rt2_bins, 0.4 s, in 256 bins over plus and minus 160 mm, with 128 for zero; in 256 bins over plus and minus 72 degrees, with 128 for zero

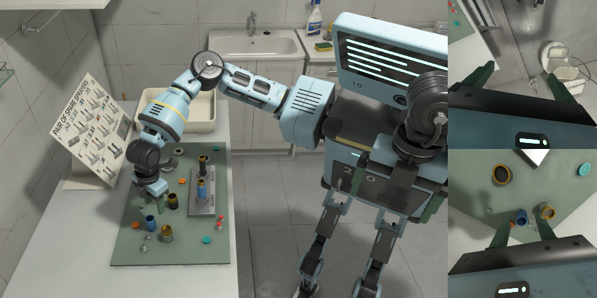R 456 -565 109, -1 1 -100, 15 99 0, 52. L 431 23 450, 0 0 -100, 0 100 0, 110. Base. Camera 931 -19 912, -65 -40 -64, -52 85 0

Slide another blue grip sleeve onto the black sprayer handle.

0 141 121 111 128 128 133 135 128 128 128 128 128 128 0 128 128 128
